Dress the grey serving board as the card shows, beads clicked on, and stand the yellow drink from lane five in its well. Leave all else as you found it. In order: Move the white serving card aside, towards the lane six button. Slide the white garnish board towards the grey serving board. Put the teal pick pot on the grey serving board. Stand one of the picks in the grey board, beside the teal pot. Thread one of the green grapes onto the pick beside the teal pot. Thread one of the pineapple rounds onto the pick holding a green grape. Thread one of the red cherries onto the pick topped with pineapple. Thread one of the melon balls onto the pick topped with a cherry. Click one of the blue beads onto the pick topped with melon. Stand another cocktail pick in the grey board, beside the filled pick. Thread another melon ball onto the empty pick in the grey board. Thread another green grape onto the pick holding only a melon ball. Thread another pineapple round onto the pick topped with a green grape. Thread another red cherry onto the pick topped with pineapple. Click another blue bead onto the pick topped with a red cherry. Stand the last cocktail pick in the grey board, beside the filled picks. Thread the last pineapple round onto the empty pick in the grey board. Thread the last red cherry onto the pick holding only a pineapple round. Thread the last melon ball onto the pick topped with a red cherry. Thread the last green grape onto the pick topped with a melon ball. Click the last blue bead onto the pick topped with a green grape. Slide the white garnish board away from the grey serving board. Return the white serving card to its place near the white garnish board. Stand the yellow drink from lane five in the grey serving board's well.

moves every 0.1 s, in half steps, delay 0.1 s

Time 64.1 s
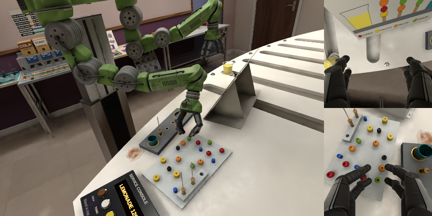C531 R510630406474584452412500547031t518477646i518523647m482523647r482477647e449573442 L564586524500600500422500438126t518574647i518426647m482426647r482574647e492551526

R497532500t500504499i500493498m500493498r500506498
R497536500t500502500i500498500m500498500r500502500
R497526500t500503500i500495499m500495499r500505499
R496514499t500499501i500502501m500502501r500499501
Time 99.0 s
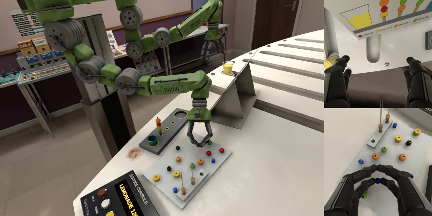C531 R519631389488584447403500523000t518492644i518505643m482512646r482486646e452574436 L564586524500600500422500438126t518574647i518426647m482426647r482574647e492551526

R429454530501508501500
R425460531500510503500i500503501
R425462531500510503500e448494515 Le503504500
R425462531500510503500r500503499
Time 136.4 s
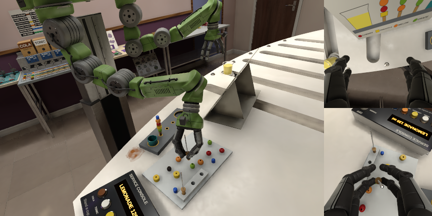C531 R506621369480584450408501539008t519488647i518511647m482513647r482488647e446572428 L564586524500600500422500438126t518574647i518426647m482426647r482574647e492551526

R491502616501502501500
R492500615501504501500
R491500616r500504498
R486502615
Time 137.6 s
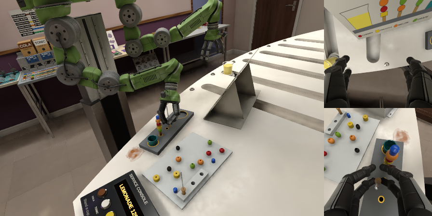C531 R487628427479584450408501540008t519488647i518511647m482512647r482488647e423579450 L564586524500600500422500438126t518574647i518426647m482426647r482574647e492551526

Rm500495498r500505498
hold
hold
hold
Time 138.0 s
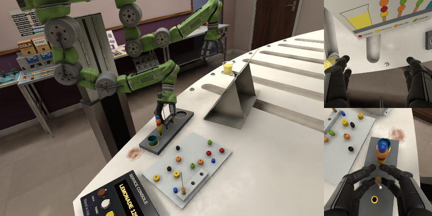C531 R485629428478584450409500540008t519488647i518511647m482512647r482488647e422579450 L564586524500600500422500438126t518574647i518426647m482426647r482574647e492551526

R497504500r500505498
R497512500500502500500
R497516500m500494498
R499516499
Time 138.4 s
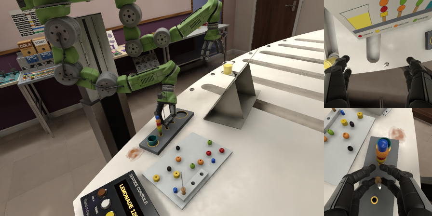C531 R485631428478584450409500541008t519488647i518511647m482512647r482488647e422580450 L564586524500600500422500438126t518574647i518426647m482426647r482574647e492551526

R499518499r500506498
R499516499
R497510500
hold
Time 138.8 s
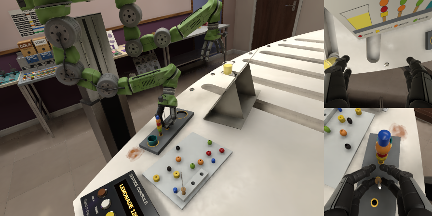C531 R485634428477584450409500541008t519488647i518511647m482512647r482488647e423582450 L564586524500600500422500438126t518574647i518426647m482426647r482574647e492551526

hold
hold
Rt500495500i500506500m500500498r500500498
R497498497t500489500i500511500m500507498r500493499
R497496497t500489500i500511500m500510498r500490499
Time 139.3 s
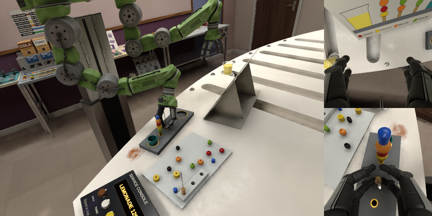C531 R485634428478584450409500541009t519487647i518512647m482512647r482488646e422582450 L564586524500600500422500438126t518574647i518426647m482426647r482574647e492551526

R497494500i500508500m500511499r500489500
R497492500m500507501r500493501
R497484500m500503502
R497462500
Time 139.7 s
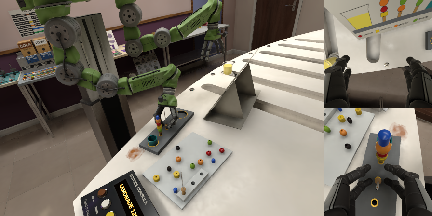C531 R485633428478584450409500541031t519476647i518523647m482523645r482477646e422582450 L564586524500600500422500438126t518574647i518426647m482426647r482574647e492551526

R497438500m500500501
R497416500
R497402497
R499402486
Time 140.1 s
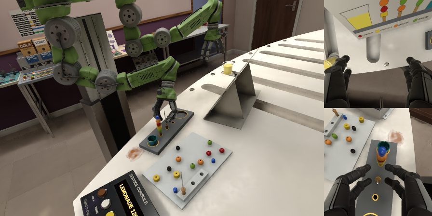C531 R485622428478584451409500541032t519476647i518524647m482524647r482476646e422575450 L564586524500600500422500438126t518574647i518426647m482426647r482574647e492551526

R504414469
R510448439499504501500e519460485
R516486412e525488476
R519518400500504500500e526512472 Le501498499
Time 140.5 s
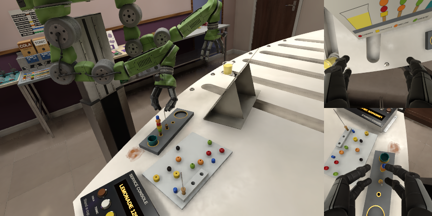C531 R487605422478584451409500542032t519476647i518524647m482524647r482476646e424564448 L564586524500600500422500438126t518574647i518426647m482426647r482574647e492551526

R519534400500504500500
R517544404499504499500
R517548407
R516552409499502499500
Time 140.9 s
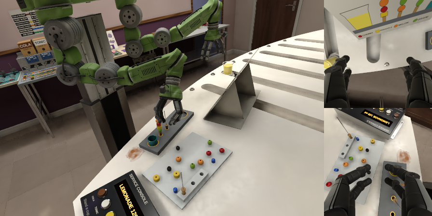C531 R491611401475584452411499545032t519476647i518524647m482524647r482476646e430567442 L564586524500600500422500438126t518574647i518426647m482426647r482574647e492551526

R515552410500502497500
R514552417498502496500
R513552430498502496500
R508548456
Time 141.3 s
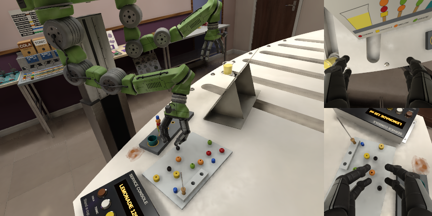C531 R495624381474584452412499547032t519476647i518524647m482524647r482476646e438573433 L564586524500600500422500438126t518574647i518426647m482426647r482574647e492551526

R503540479
R498524493
hold
hold
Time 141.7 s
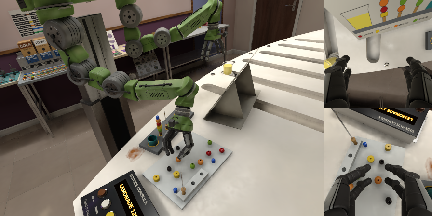C531 R496630377474584452412500548032t519476647i518524647m482524647r482476646e439575432 L564586524500600500422500438126t518574647i518426647m482426647r482574647e492551526

hold
R499516501
R499530501
R497534500
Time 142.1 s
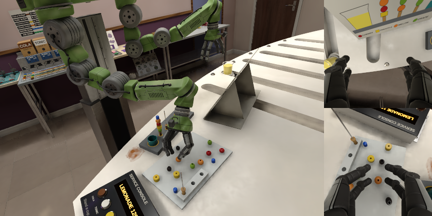C531 R496633377474584452412500547032t519476647i518524647m482524647r482476646e439576432 L564586524500600500422500438126t518574647i518426647m482426647r482574647e492551526

R497526500
R496516502
hold
hold
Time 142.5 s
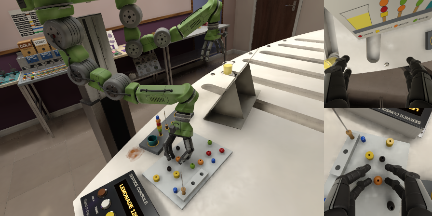C531 R496637377474584452412500547032t519476647i518524647m482524647r482476646e439577432 L564586524500600500422500438126t518574647i518426647m482426647r482574647e492551526

hold
R497500497t500504500i500497500m500497500r500502500
R497502497t500506500i500495500m500495500r500505500
Rm500495500
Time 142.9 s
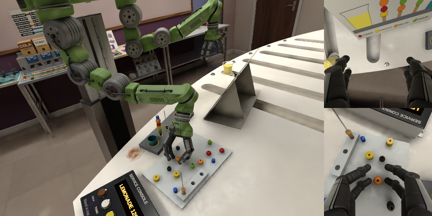C531 R496638377474584452412500547026t519479647i518522647m482522647r482478646e439577432 L564586524500600500422500438126t518574647i518426647m482426647r482574647e492551526

R497500500t500504500i500495500m500495500r500505500
Ri500499500m500498500r500501500
R497496500t500505498i500493498m500493498r500506498
R497476500t500509497i500489496m500488496r500512496
R496452504t499500500i500499500m500498500r500503500
